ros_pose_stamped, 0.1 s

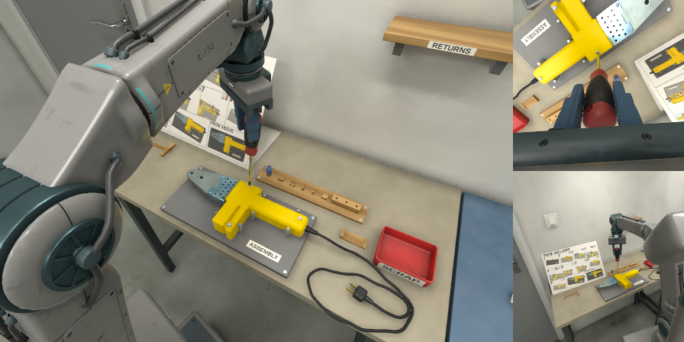R 490 112 220, 1 0 -100, 31 95 1, 32. Camera 192 -193 567, 49 46 -74, 67 -74 -3
pose: {position: {x: 0.4901, y: 0.1123, z: 0.2201}, orientation: {x: 0.155, y: 0.988, z: 0.002, w: 0.003}}
gripper: {position: 0.0322}

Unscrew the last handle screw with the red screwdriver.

pose: {position: {x: 0.4891, y: 0.1151, z: 0.2170}, orientation: {x: -0.117, y: 0.993, z: 0.001, w: -0.002}}
gripper: {position: 0.0230}
